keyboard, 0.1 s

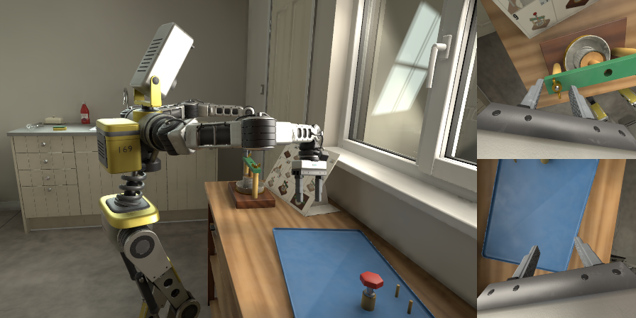R 238 356 927, 0 95 -30, -87 -15 -47, 68. L 54 347 1508, 0 100 0, -31 0 -95, 50. Base. Camera 546, 1 24 97, 100 -3 0

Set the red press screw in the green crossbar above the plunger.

R> d10 f6 s26 k1 e3 l1
